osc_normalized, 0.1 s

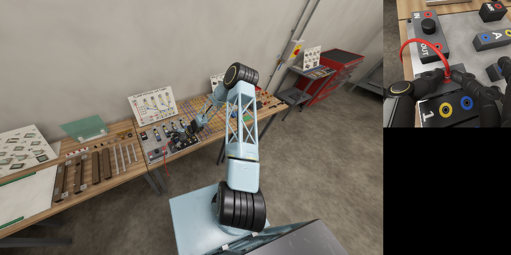R 653 151 936, 13 72 -68, 99 -14 5, 6, tips 0 -16 175, 30 95 176, 0 14 178, -30 94 176. Base. Head -17 49. Camera 14 180 1836, 63 -20 -75, -30 -96 0

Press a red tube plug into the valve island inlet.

[0.000, 0.000, 0.000, 0.000, 0.000, 0.000, 1.00, 0.000, 0.000, 0.000, 0.000, 0.000, 0.000, 0.000, 0.000, 0.000, 0.000, 0.000, 0.000, 0.000, 0.000, 0.000, 0.000, 0.000]
